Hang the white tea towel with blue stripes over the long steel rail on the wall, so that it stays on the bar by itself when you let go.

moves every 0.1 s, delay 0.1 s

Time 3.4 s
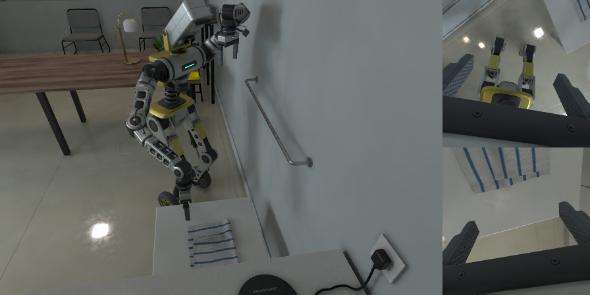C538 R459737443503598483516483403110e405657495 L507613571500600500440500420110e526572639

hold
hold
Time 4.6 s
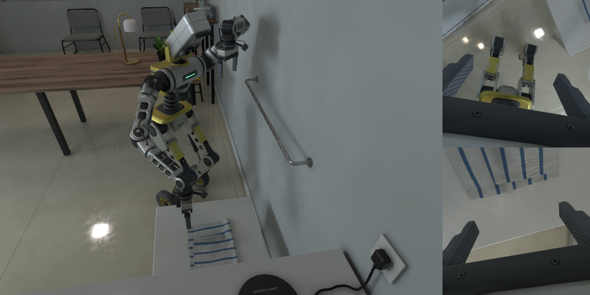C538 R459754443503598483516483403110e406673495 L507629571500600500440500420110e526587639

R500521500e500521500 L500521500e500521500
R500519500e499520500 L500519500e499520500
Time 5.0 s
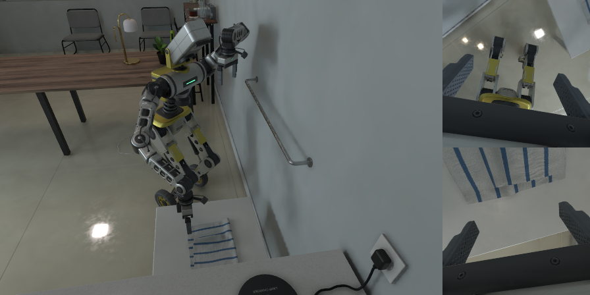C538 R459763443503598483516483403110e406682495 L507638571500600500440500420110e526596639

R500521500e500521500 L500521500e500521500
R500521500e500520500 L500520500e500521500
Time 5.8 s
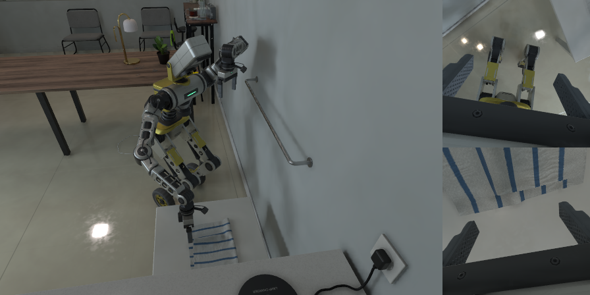C538 R459779443503598483516483403110e405699495 L507655571500600500440500420110e526614639

hold
R500501500
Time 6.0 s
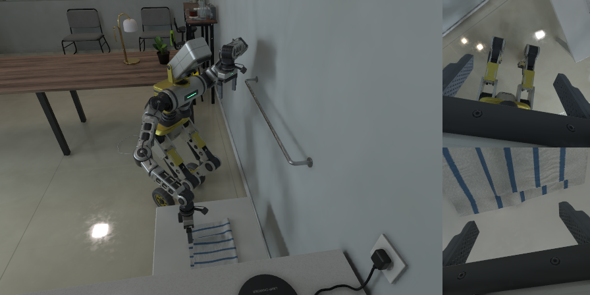C538 R459780443503598483516483403110e405700495 L507656571500600500440500420110e526615639

hold
hold
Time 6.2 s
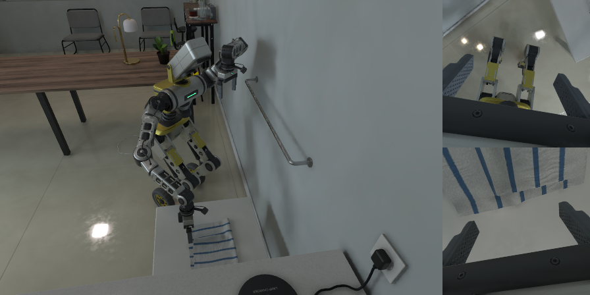C538 R459780443503598483516483403110e405700495 L507656571500600500440500420110e526615639

R505511502500500500460
R510522503500500500460
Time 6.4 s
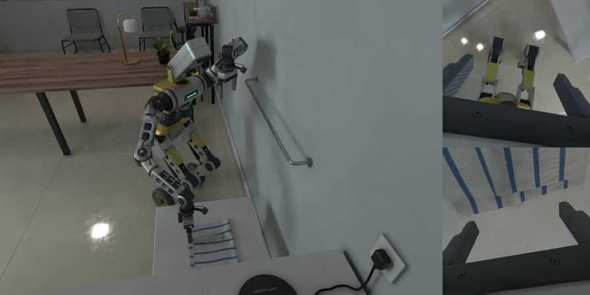C538 R459780443503598483516483403110e405700495 L507656571500600500440500420110e526615639

R513528505500500500460
R513528504500500500482
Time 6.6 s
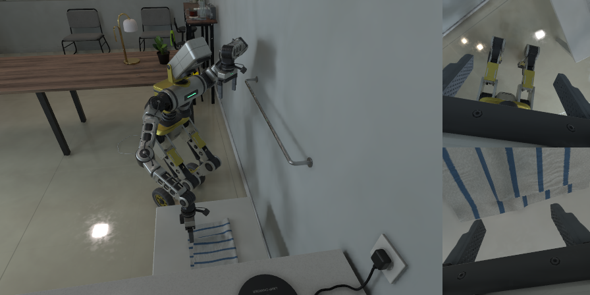C538 R461784444503599483516483403074e409702496 L507656571500600500440500420110e526615639

R510527503
R506525502
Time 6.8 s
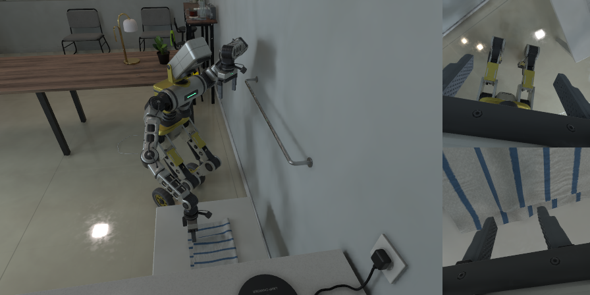C538 R464790445503599483516483403056e414706498 L507656571500600500440500420110e526615639

R503521501
R501516500
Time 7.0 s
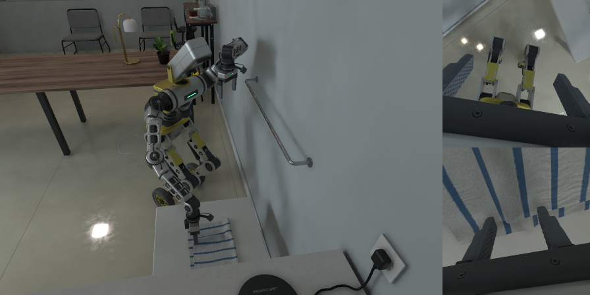C538 R466796445503599483516483403056e418708500 L507656571500600500440500420110e526615639

R500509500
hold
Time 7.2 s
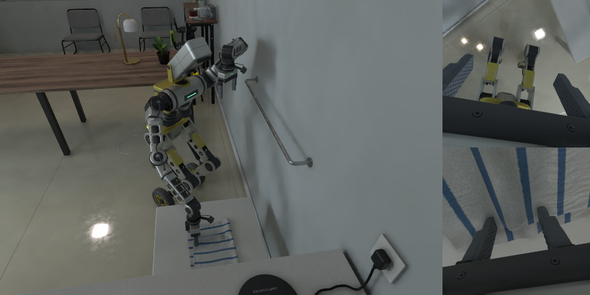C538 R466800446503599483516483403056e422710501 L507656571500600500440500420110e526615639

R500503500
hold
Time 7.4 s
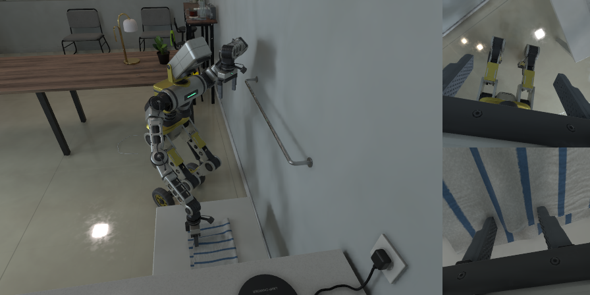C538 R466800446503599483516483403056e422710501 L507656571500600500440500420110e526615639

hold
R500503500499500500460
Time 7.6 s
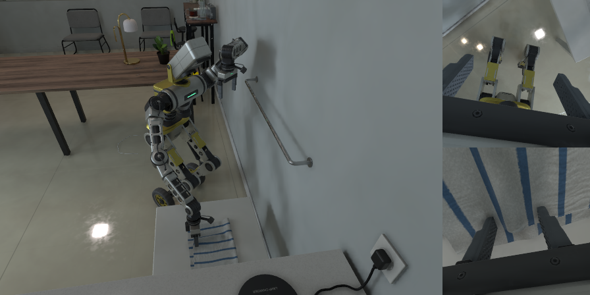C538 R466800446503599483516483403056e422710501 L507656571500600500440500420110e526615639

R500503500499500500460
R500502500500500500461
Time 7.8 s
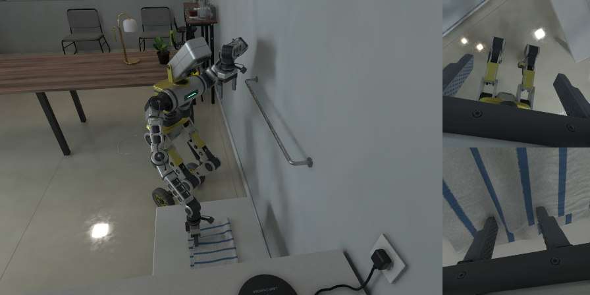C538 R466800446503599483516483403039e422710501 L507656571500600500440500420110e526615639

hold
hold
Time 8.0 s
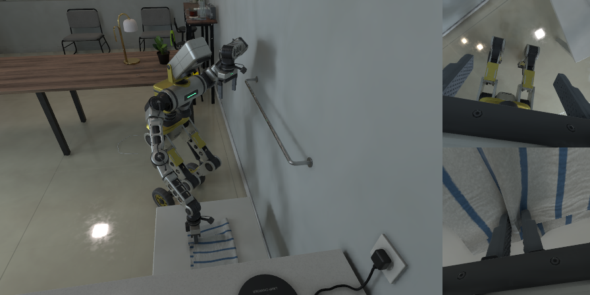C538 R466800446503599483516483403003e423710502 L507656571500600500440500420110e526615639

hold
hold
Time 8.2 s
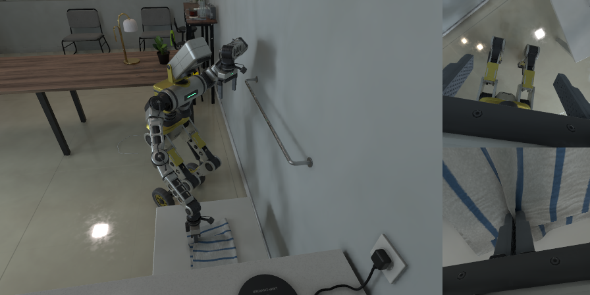C538 R466800446503599483516483403002e423710502 L507656571500600500440500420110e526615639

hold
hold
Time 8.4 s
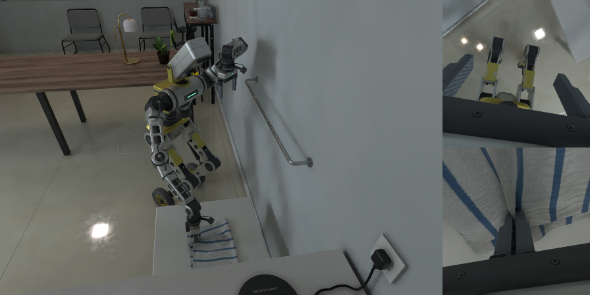C538 R466800446503599483516483403002e423710502 L507656571500600500440500420110e526615639

R500497500 L500498500
R500492500e499492500 L500492500e500493500
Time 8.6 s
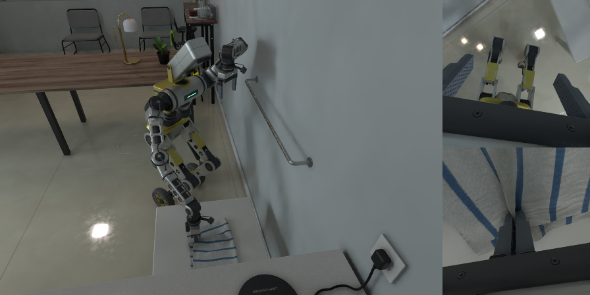C538 R466800446503599483516483403002e423710502 L507656571500600500440500420110e526615639

R500486500e501485501 L500485500e500485500
R500480500e500480500 L500480500e500480500
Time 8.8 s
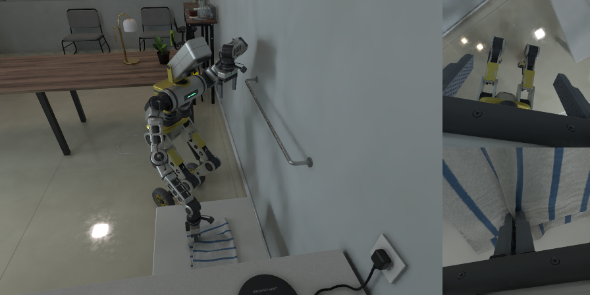C538 R466799446503599483516483403002e422709501 L507654571500600500440500420110e526614639

R500475500e495477498 L500476500e499479500
R499475500e495477498 L500475500e499479500
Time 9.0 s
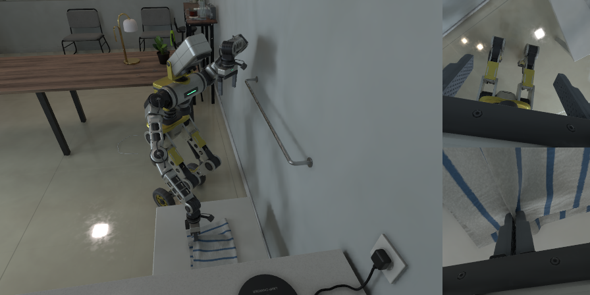C538 R466795446503599483516483403002e422705501 L507650571500600500440500420110e526609639

R500478500e498479499 L500478501e500479500
R500480500e500480500 L500480500e500480500
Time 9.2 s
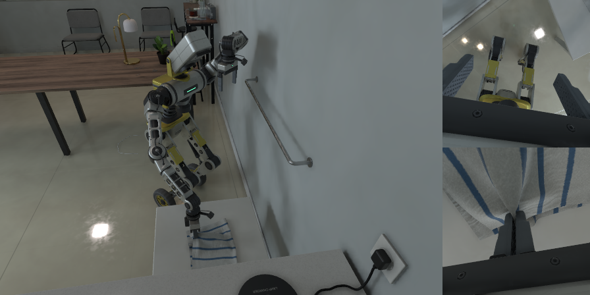C538 R466789445503599483516483403002e421700501 L507644571500600500440500420110e525605639

R500480500e500480500 L500480500e500480500
R500481500e501480501 L500481500e500480500
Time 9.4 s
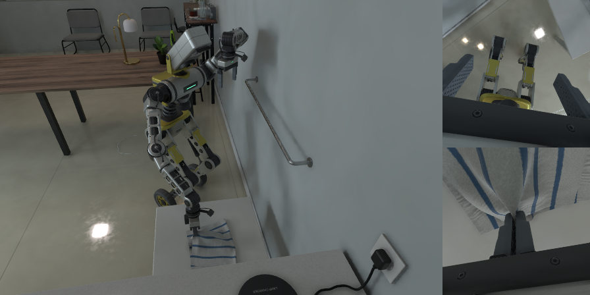C538 R466785446503599483516483403002e421695501 L507640571500600500440500420110e525600639

R500481501e501480501 L500481500e501480500
R501479500e500479500 L500479500e500479500
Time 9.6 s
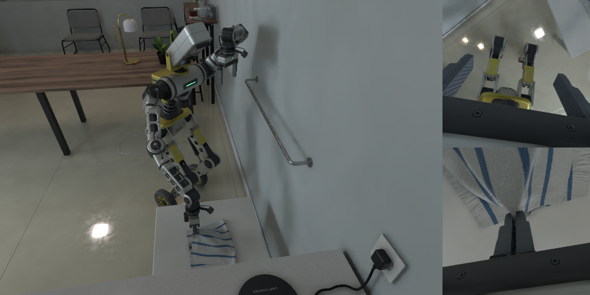C538 R466780445503599483516483403002e421691501 L507636571500600500440500420110e525596639

R500480500e500480500 L500480500e500480500
R500480500e500480500 L500481500e500480500
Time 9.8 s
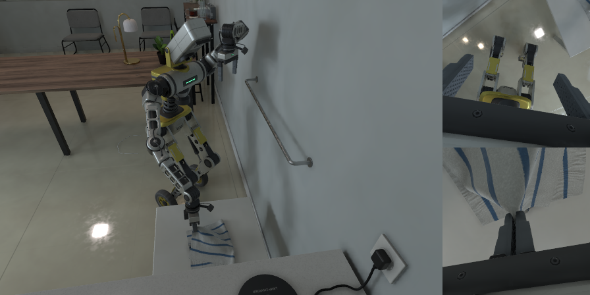C538 R466776446503599483516483403002e421687501 L507631571500600500440500420110e525592639

R500481500e500480500 L500481500e500480500
R500481500e501481501 L500481500e500480500
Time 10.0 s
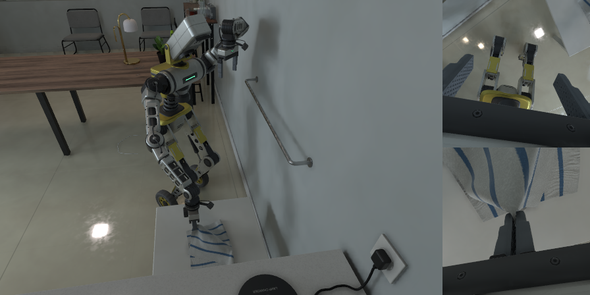C538 R466772446503599483516483403002e421682501 L507627571500600500440500420110e525587639

R500481500e501481501 L500481500e501480500
R500483500e503481502 L500483500e501480500
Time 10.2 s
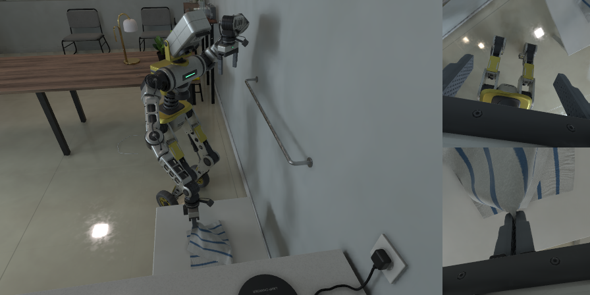C538 R466767445503599483516483403002e421678501 L507623571500600500440500420110e525583639

R500488500e505484503 L500488500e502483501
hold
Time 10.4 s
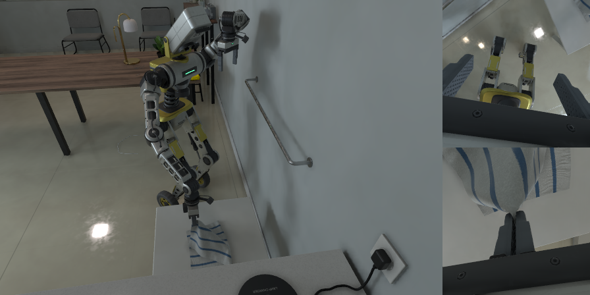C538 R466764445503599483516483403002e422674501 L507619571500600500440500420110e525579639

hold
hold
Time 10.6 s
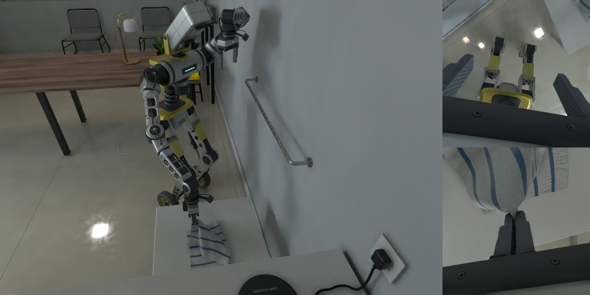C538 R466762446503599483516483403002e423672502 L507618571500600500440500420110e526576639

hold
hold
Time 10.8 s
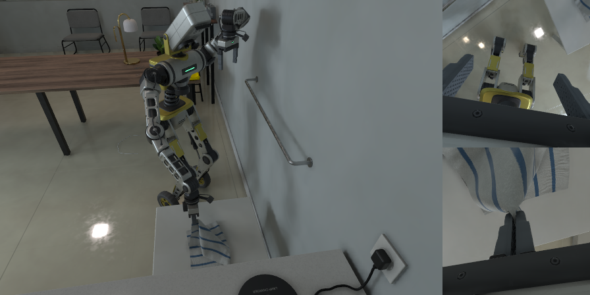C538 R466763446503599483516483403002e423672502 L507618571500600500440500420110e526577639

hold
hold
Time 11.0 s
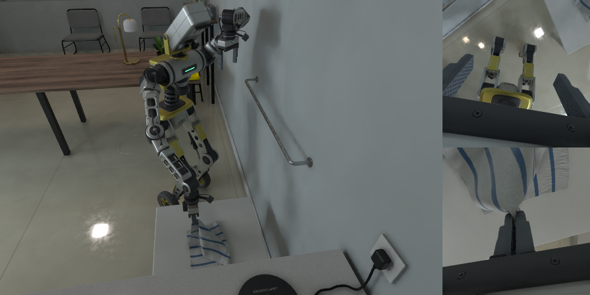C538 R466762446503599483516483403002e423672501 L507618571500600500440500420110e526577639

R500499500
hold
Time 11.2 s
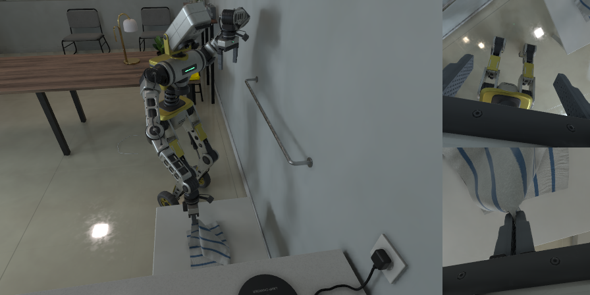C538 R466762446503599483516483403002e423672501 L507618571500600500440500420110e526577639

R502496501
R507487505500500499500
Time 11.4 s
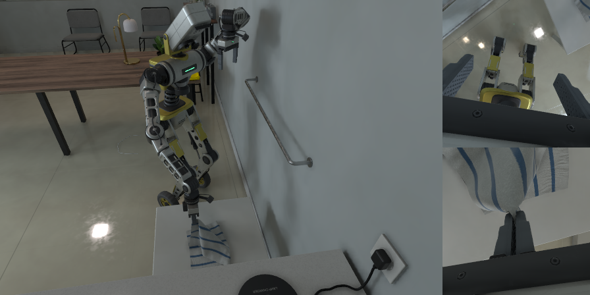C538 R466762446503599483516483403002e422672501 L507618571500600500440500420110e526577639

R513474509500500498500
R520461514500500497500
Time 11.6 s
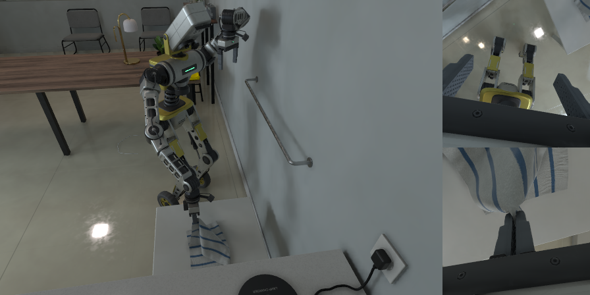C538 R467760446503599483516483403002e420671500 L507618571500600500440500420110e526577639

R525451518501500496500
R528446521501500496500
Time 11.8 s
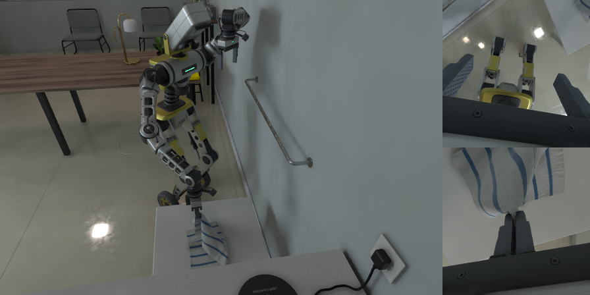C538 R471752449505598483515482403002e416668498 L507618571500600500440500420110e526577639

R529442522501500495500
R528441522502500495500
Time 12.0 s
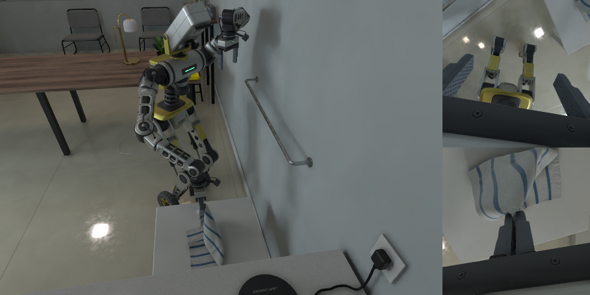C538 R479737455509598483515482403002e411662495 L507618571500600500440500420110e526577639

R526440521502500494500
R525439521502500494500
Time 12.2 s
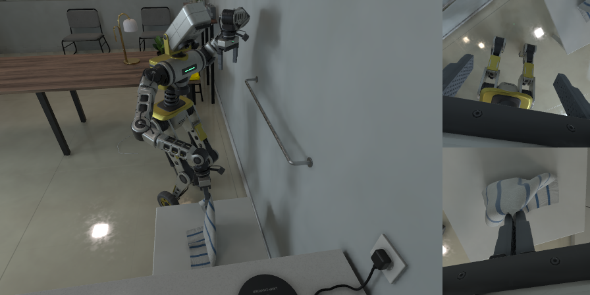C538 R483728458512598484514482403002e411660494 L507618571500600500440500420110e526577639

R522438521502500493500
R520437520503500492500
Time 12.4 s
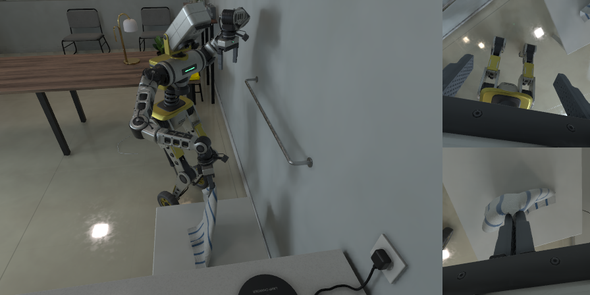C538 R488715463517597485513482402002e411656493 L507618571500600500440500420110e526577639

R518437519503500491500
R517437519503499491500
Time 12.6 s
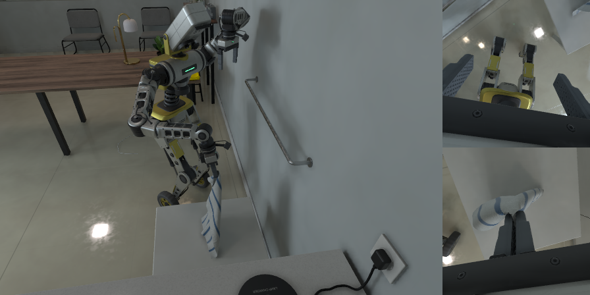C538 R493701467523596486512483402002e410652492 L507618571500600500440500420110e526577639

R515436519503500490500
R514435519503500489500
